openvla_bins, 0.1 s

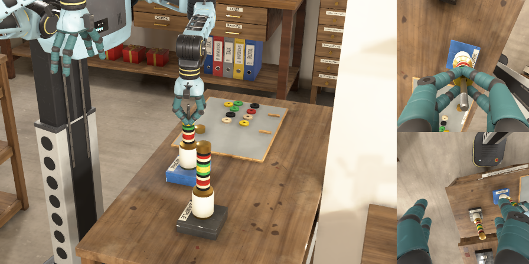R -291 -173 1385, -1 88 47, 52 -40 76, 112, tips 19 -66 131, 19 66 131, -19 66 131, -19 -66 131. L -28 -40 1671, -2 89 46, -100 -6 7, 0, tips 20 5 128, 19 -7 129, -19 -11 130, -19 13 130. Base. Camera 953, 1 -88 -47

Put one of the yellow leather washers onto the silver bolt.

128 128 128 128 128 128 255 128 128 128 128 128 128 128 128 128 128 128 128 128 129 128 128 129 127 0 128 128 128 128 128 128 128 128 128 128 128 128 128 128 128
